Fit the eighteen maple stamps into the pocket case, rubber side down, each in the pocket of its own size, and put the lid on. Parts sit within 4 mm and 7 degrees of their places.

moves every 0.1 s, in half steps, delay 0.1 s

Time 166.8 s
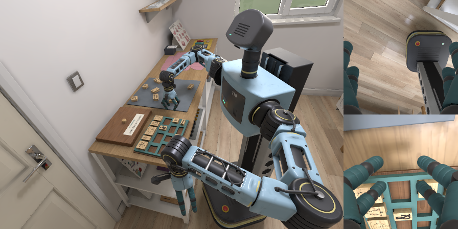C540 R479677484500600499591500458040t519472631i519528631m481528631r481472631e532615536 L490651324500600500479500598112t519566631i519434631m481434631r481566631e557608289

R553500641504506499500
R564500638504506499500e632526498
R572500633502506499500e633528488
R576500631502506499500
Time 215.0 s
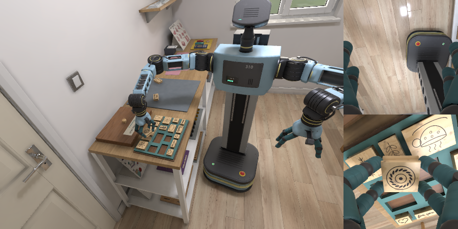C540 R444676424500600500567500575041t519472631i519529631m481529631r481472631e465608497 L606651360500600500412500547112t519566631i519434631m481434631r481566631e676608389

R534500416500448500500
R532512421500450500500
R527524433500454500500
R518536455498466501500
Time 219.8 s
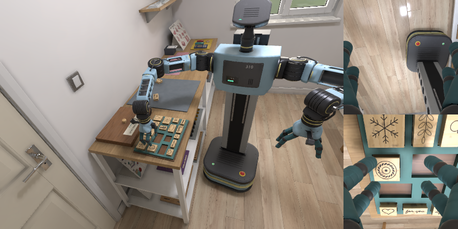C540 R447677420499600499535501594056t519464631i519536631m481536631r481464631e464610497 L606651360500600500412500547112t519566631i519434631m481434631r481566631e676608389

R478498645
R480500645
R480500645
R480500645502502499500
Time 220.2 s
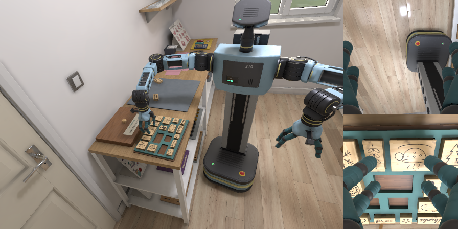C540 R444677440500600499536501593056t519464631i519536631m481536631r481464631e465612513 L606651360500600500412500547112t519566631i519434631m481434631r481566631e676608389

R479500647
R478500647e554530606
R478500647
R480500645502502500500
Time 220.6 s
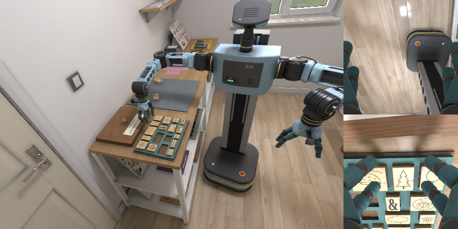C540 R440677465500600499537501593056t519464631i519536631m481536631r481464631e474617537 L606651360500600500412500547112t519566631i519434631m481434631r481566631e676608389

R480502645
R480500645e569524577
R479500647e568522567
R479500647502502499500e566520558
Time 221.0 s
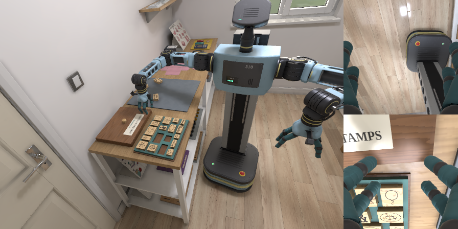C540 R436677485500600499537501593056t519464631i519536631m481536631r481464631e483620547 L606651360500600500412500547112t519566631i519434631m481434631r481566631e676608389

R479500647e563514551
R479500647e559508544
R479500647502502500500e553508536
R479500647e548504531
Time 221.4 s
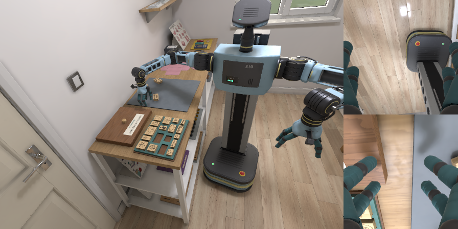C540 R432677511500600499538500592056t519464631i519536631m481536631r481464631e495623557 L606651360500600500412500547112t519566631i519434631m481434631r481566631e676608389

R480500645e541502525
R480500645e531500518
R480498645502502500500e523494514
R479498647e516496508
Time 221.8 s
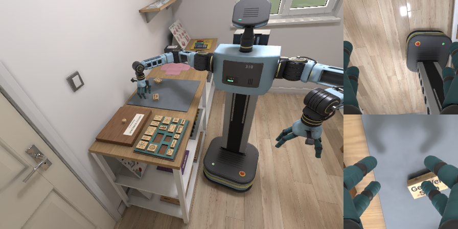C540 R429677534500600499539500592056t519464631i519536631m481536631r481464631e501623561 L606651360500600500412500547112t519566631i519434631m481434631r481566631e676608389

R479498647
R480498645
R481500642
R481500633501502502500
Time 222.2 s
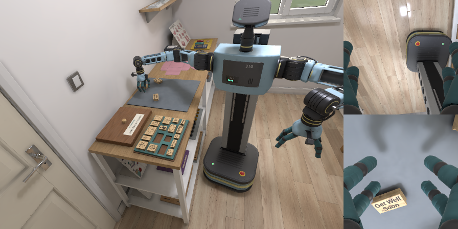C540 R425677554501600499540501592056t519464631i519536631m481536631r481464631e501622561 L606651360500600500412500547112t519566631i519434631m481434631r481566631e676608389

R485500618e472492487
R485502601e466498481
R490506580
R492512556
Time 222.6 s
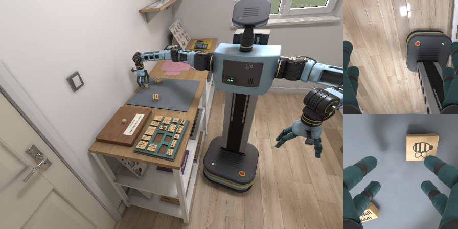C540 R422678575500600498540501592056t519464631i519536631m481536631r481464631e496621558 L606651360500600500412500547112t519566631i519434631m481434631r481566631e676608389

R496512534504500501500
hold
hold
R501500502
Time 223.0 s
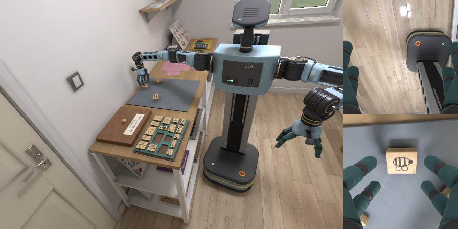C540 R421680581500600500540500591056t519464631i519536631m481536631r481464631e493621557 L606651360500600500412500547112t519566631i519434631m481434631r481566631e676608389

hold
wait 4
R504498499
hold
hold
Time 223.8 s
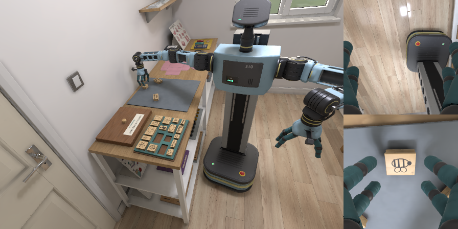C540 R421680581500600500540500591056t519464631i519536631m481536631r481464631e494621557 L606651360500600500412500547112t519566631i519434631m481434631r481566631e676608389

hold
hold
R500510500
R500522500
R500534500
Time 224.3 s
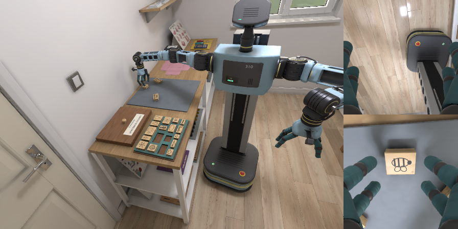C540 R421680581500600500540500591056t519464631i519536631m481536631r481464631e494621557 L606651360500600500412500547112t519566631i519434631m481434631r481566631e676608389

R500538500
R500534500
R502528500
hold
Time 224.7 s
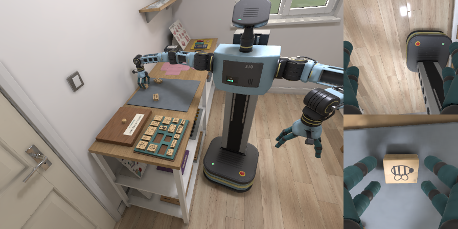C540 R421686581500600500540500591056t519464631i519536631m481536631r481464631e493624556 L606651360500600500412500547112t519566631i519434631m481434631r481566631e676608389

R502508500
hold
hold
hold
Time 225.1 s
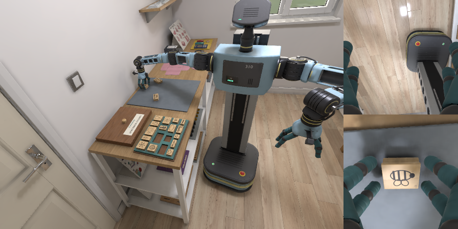C540 R421688581500600500540500591056t519464631i519536631m481536631r481464631e492624555 L606651360500600500412500547112t519566631i519434631m481434631r481566631e676608389

Rt500505500i500495500m500495500r500505500
R502500500
Rt500505500i500495500m500495500r500505500
Rt500505500i500495500m500495500r500505500
Rt500505500i500495500m500495500r500505500
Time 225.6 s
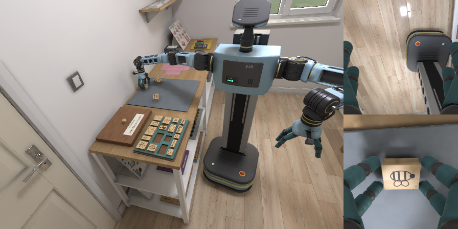C540 R421688581500600500540500591046t519469631i519531631m481531631r481468631e492624555 L606651360500600500412500547112t519566631i519434631m481434631r481566631e676608389

R502496500t500505500i500494500m500495500r500505500
R502480500t500501499i500497499m500497499r500502499
R502460499t500505499i500491498m500491498r500508498
R507438489t500509498i500485496m500485496r500514497
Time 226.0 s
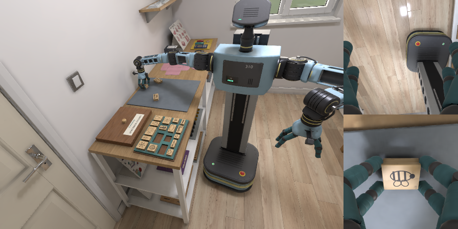C540 R421688581500600500540500591043t519471631i519530632m481530632r481470631e492624556 L606651360500600500412500547112t519566631i519434631m481434631r481566631e676608389

R511428474500498500500t500511498i500484496m500484496r500516496e524478520
R523438442t500510498e542490529
R531458409e552500532
R542480383e556510531
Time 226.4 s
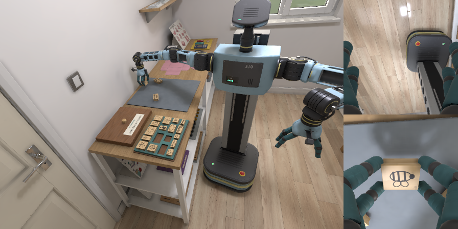C540 R422678577500600500540500592041t519472631i519529631m481529631r481471631e496621559 L606651360500600500412500547112t519566631i519434631m481434631r481566631e675608389

R546490367e550514523
R547496361498498500500
R548498359
R548500357
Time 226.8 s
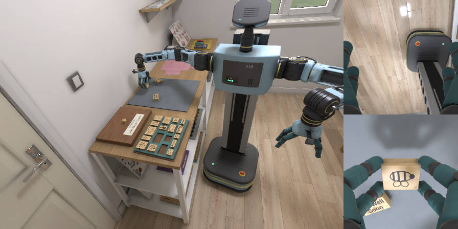C540 R429675555499600501539499592041t519472631i519529631m481529631r481471631e506622563 L606651360500600500412500547112t519566631i519434631m481434631r481566631e676608389

R548500357e504508501
R548500357e495510497
R548500357e484510492
R548498357497498497500e472506487
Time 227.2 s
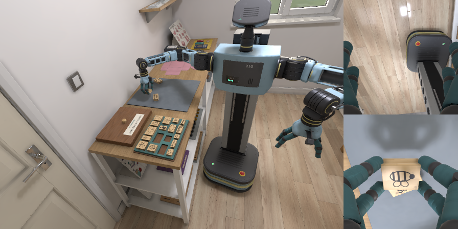C540 R435676535499600501539499592041t519472631i519529631m481529631r481471631e506623564 L606651360500600500412500547112t519566631i519434631m481434631r481566631e676608389

R548500357e463502482
R548498359e452498476
R548500359e446498470
R548498359498498500500e439496464
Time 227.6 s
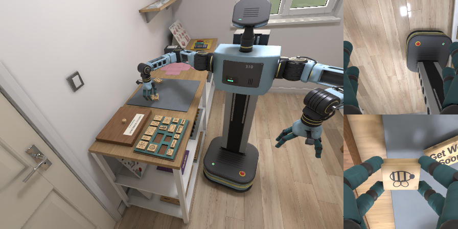C540 R442676513500600501538499593041t519472631i519529631m481529631r481471631e501623561 L606651360500600500412500547112t519566631i519434631m481434631r481566631e676608389

R548498359e431494454
R548498359e423486444
R548498359e420482434
R548500359e417478421
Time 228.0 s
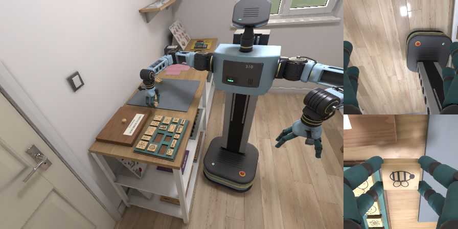C540 R450675488500600501537499593041t519472631i519529631m481529631r481471631e487621552 L606651360500600500412500547112t519566631i519434631m481434631r481566631e676608389

R548500359498498500500e417476411
R548498359
R548498357
R548498357
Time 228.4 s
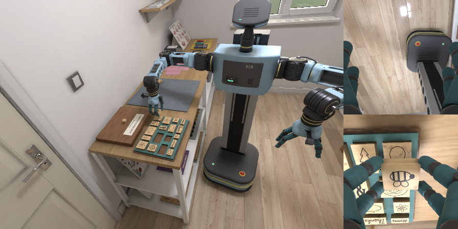C540 R457676468500600501537499593041t519472631i519529631m481529631r481471631e477618541 L606651360500600500412500547112t519566631i519434631m481434631r481566631e676608389

R548498359
R547498361
R546498365496498499500
R543500377e478474373
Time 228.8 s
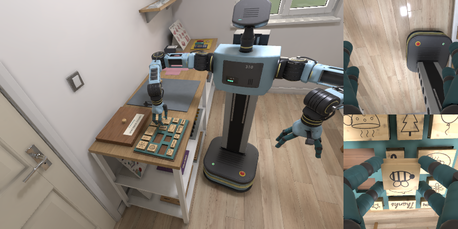C540 R464676446500600501536499593041t519472631i519529631m481529631r481471631e467613521 L606651360500600500412500547112t519566631i519434631m481434631r481566631e676608389

R537506394e488476390
R528520422
R517534451
R508536475
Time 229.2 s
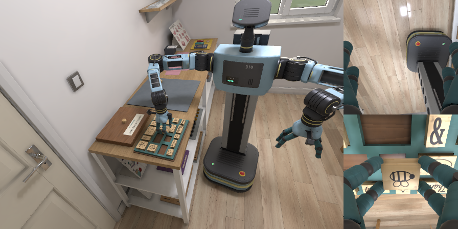C540 R470677426501600501535499594041t519472631i519529631m481529631r481471631e464609501 L606651360500600500412500547112t519566631i519434631m481434631r481566631e676608389

R504530491
R502518499
hold
hold
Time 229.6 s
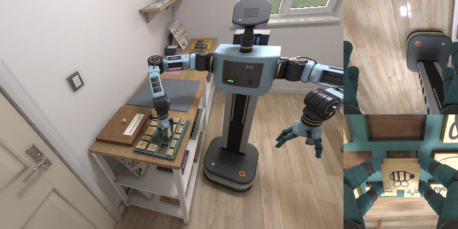C540 R471682424500600500535500594041t519472631i519529631m481529631r481471631e464610499 L606651360500600500412500547112t519566631i519434631m481434631r481566631e676608389

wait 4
R500498502
hold
hold
R499506504500498500500
R501514504
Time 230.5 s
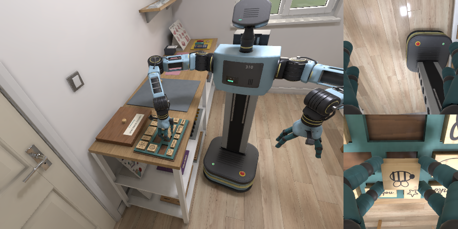C540 R471682424500600500535500594041t519472631i519529631m481529631r481471631e464610499 L606651360500600500412500547112t519566631i519434631m481434631r481566631e676608389

R501522504
R501522502
R501522502
R501520502
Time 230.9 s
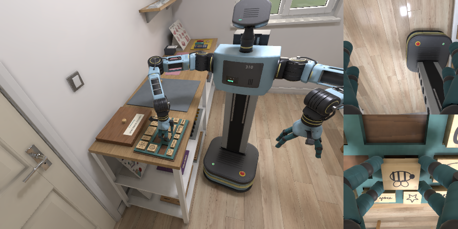C540 R471686425500600500535500594041t519472631i519529631m481529631r481471631e464611499 L606651360500600500412500547112t519566631i519434631m481434631r481566631e676608389

R501514502
hold
hold
hold
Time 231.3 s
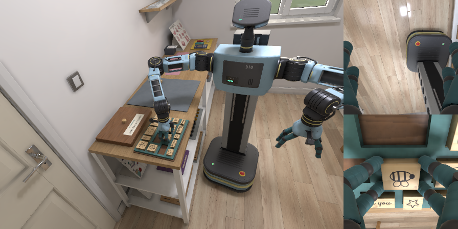C540 R471688425500600500535500594041t519472631i519529631m481529631r481471631e464611498 L606651360500600500412500547112t519566631i519434631m481434631r481566631e676608389

Rt500507499i500488498m500489498r500511498
Rt500502499i500496499m500496499r500504499
Rt500499500i500501500m500501500r500499500
Rt500497500i500503500m500503500r500497500
Rt500495500i500505500m500505500r500495500
Rt500494500i500506500m500506500r500494500
Ri500504500m500504500r500496500
Rt500498500
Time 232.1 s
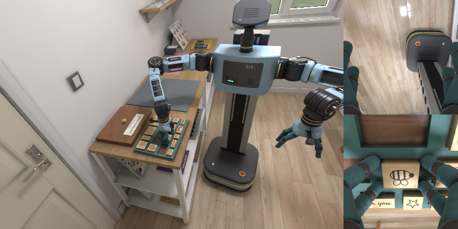C540 R471688425500600500535500594051t519466631i519534631m481533631r481467631e464611498 L606651360500600500412500547112t519566631i519434631m481434631r481566631e676608389

hold
R501494502
R501488502
R501468502
R498452508500504500500
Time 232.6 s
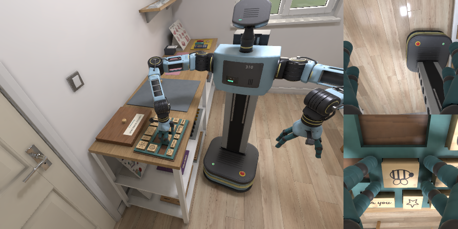C540 R471687425500600500535500594055t519464631i519535631m481535631r481465631e464611499 L606651360500600500412500547112t519566631i519434631m481434631r481566631e676608389

R492442531500514500500
R486446563502526500500
R478460597502536500500
R471478623500542500500
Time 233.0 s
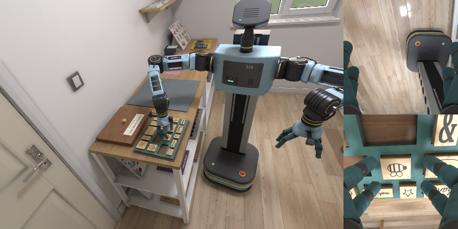C540 R469679430500600500542500591055t519464631i519535631m481535631r481465631e465610508 L606651360500600500412500547112t519566631i519434631m481434631r481566631e676608389

R467492638500546500500
R468500645502548500500
R467500646502550499500
R467500648502550499500
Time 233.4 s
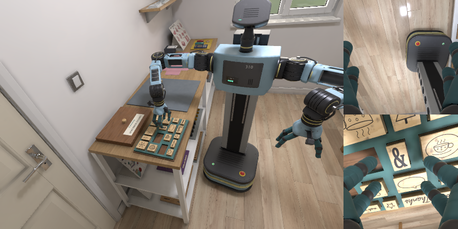C540 R465677448500600499561501579055t519464631i519535631m481535631r481465631e469614525 L606651360500600500412500547112t519566631i519434631m481434631r481566631e676608389

R467500648502550499500e581538619
R467502648502550500500e589538607
R467502648502550500500e594532596
R467502648502550500500e595528582
